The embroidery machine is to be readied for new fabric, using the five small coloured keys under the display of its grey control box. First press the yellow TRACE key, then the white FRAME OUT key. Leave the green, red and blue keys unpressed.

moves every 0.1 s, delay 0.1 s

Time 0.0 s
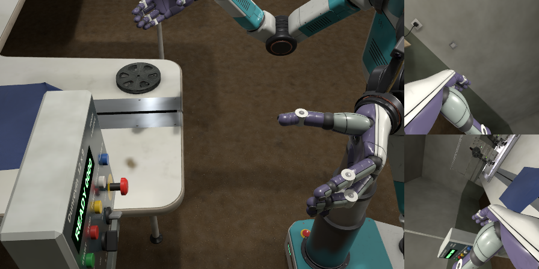C546 R472628480489486402405531507093t515490622i521603619m504605623r487605619l472601598e559684538 L530594334402495479480489597093t515510622i521397619m504395623r487394619l472399598e603666345

hold
Lt507496501i500497499m500499500
Lt534477501i501491496m500490498r500496499
Lt556447489i503477487m500481494r498486493l497496497
Lt550423469i505471479m500466482r497476485l494491493
Lt513415455i504475479m500470481r496471477l491485487
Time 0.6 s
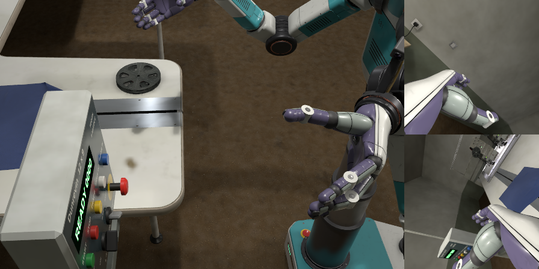C546 R472628480489486402405531507093t515490622i521603619m504605623r487605619l472601598e559684538 L530594334402495479480489597080t563475619i523380611m504380619r486385615l470396597e603666345

Lt483436462r497479481l492486485
Lt480466479i501497497m501491491r498494494l496495494
Lt491491495i499505505r499499499l498498497
Lt496507506i493526521m499513510r500506506l499502502
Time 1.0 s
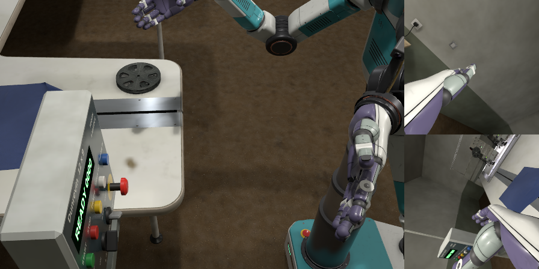C546 R472628480489486402405531507093t515490622i521603619m504605623r487605619l472601598e559684538 L530594334402495479480489597026t561399575i526362595m504354600r483362597l462382584e603666345

Lt492522512i491556527m499566523r502545522l501516513
Lt481535510i493573518m501595502r506588507l510557516
Lt470542500i498557505m503586473r508592475l516576495
Lt473533493i500529498m500546467l515563475
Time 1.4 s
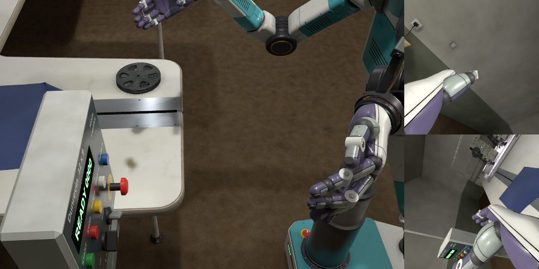C546 R472628480489486402405531507093t515490622i521603619m504605623r487605619l472601598e559684538 L530594334402495479480489597000t545425587i517429623m506434617r487431616l467421603e603666345

Lt483521496m500514484r503520475l513529471
Lt493509497i500503499m501505492l507507484
Lr500503493l503502494
L496504502t497502497i501505499l501501498
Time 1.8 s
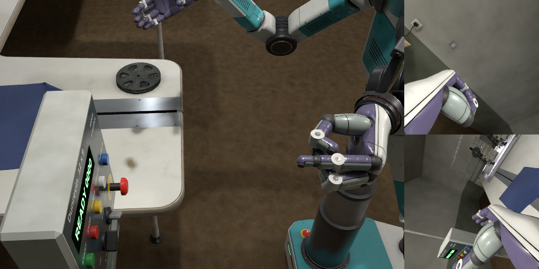C546 R472628480489486402405531507093t515490622i521603619m504605623r487605619l472601598e559684538 L530594334402495479480489597000t524453582i517446620m506463589r491467583l480467572e603666345

L490511506500499499500
L482520510499498498500
L476526513499498497500e499508504
R501499500 L472532515499498497500e497508506
